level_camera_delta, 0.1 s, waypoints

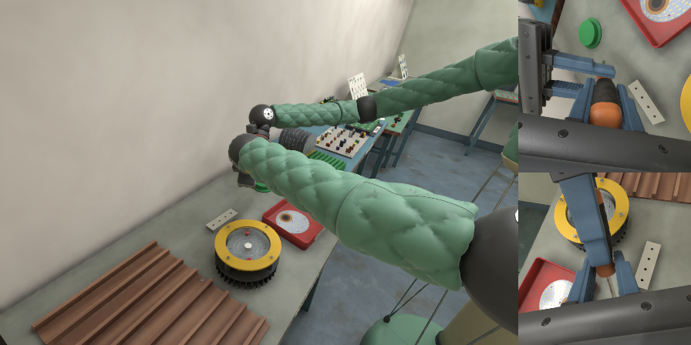R 21 473 715, -9 70 -70, -99 0 13, 25. L 19 456 695, 9 75 66, -10 66 -74, 27. Base. Camera 658, 5 53 84, 100 -9 0

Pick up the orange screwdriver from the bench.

R500499501500500499494 L500500500500499500474 B500500500
